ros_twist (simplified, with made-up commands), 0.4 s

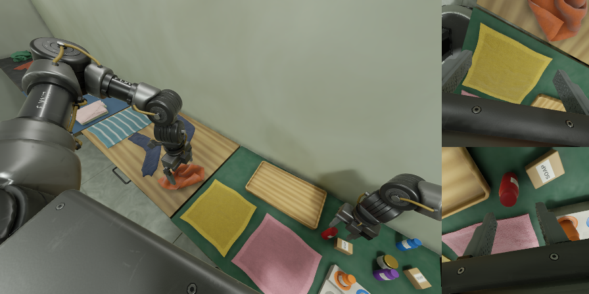R 484 -304 124, -8 4 -100, -37 -93 -1, 53. L 400 330 260, 0 0 -100, 100 0 0, 110. Base. Head 25 48. Camera 122 33 815, 61 28 -75, 42 -91 0

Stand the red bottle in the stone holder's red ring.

right_twist: {linear: {x: 0.023, y: 0.008, z: -0.001}, angular: {x: -0.08, y: -0.14, z: 0.02}}
right_gripper: {position: 0.053}
left_twist: {linear: {x: 0.000, y: 0.000, z: 0.000}, angular: {x: 0.00, y: 0.00, z: 0.00}}
left_gripper: {position: 0.110}
cmd_vel: {linear: {x: 0.000, y: 0.000}, angular: {z: 0.000}}
head: {pan: 0.00, tilt: 0.00}
